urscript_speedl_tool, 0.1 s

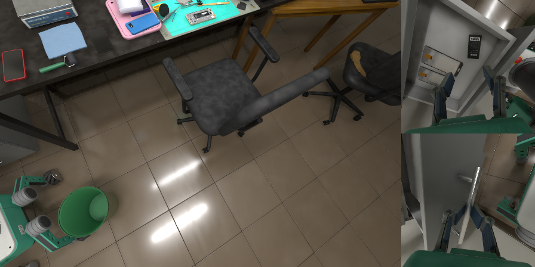R -1137 871 -65, -32 76 56, 38 64 -67, 8. L -1155 761 79, 0 100 0, 94 0 -35, 60. Base. Camera 895, 9 94 31, 100 -10 0

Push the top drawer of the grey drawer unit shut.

speedl(in_tool([0.000, 0.000, 0.000, 0.00, 0.00, 0.00]), a=5) # right
rq_move(254) # right
speedl(in_tool([0.040, 0.027, 0.084, 0.03, 0.02, 0.65]), a=5) # left
rq_move(124) # left
set_base([0.000, 0.000, 0.00])
